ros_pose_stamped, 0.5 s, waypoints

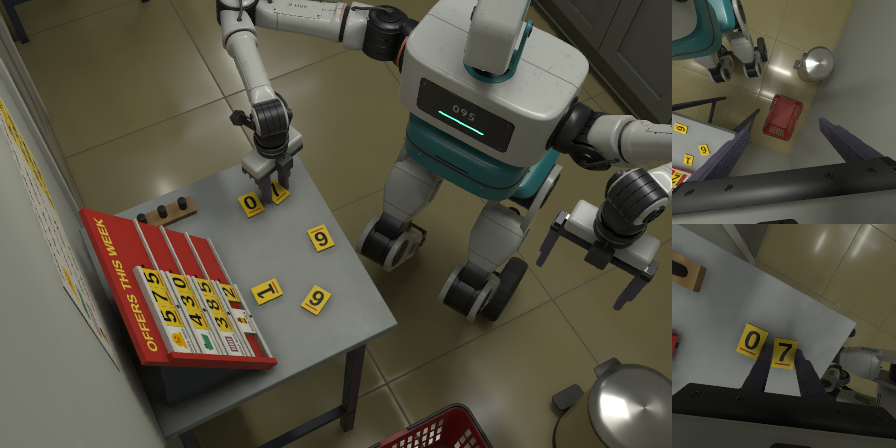R 379 -295 12, 0 0 -100, -98 17 0, 39. L 376 339 311, 0 0 -100, 0 100 0, 128. Camera 1073 293 1464, -42 -26 -87, -56 83 2
right_pose: {position: {x: 0.3785, y: -0.2950, z: 0.0122}, orientation: {x: 0.643, y: -0.766, z: 0.003, w: 0.000}}
right_gripper: {position: 0.0387}
left_pose: {position: {x: 0.3757, y: 0.3385, z: 0.3113}, orientation: {x: 0.000, y: 1.000, z: 0.000, w: 0.000}}
left_gripper: {position: 0.1280}

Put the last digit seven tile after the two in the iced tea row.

right_pose: {position: {x: 0.3876, y: -0.2934, z: 0.0344}, orientation: {x: 0.663, y: -0.749, z: 0.022, w: -0.007}}
right_gripper: {position: 0.0291}
left_pose: {position: {x: 0.3760, y: 0.3386, z: 0.3112}, orientation: {x: 0.000, y: 1.000, z: 0.000, w: 0.000}}
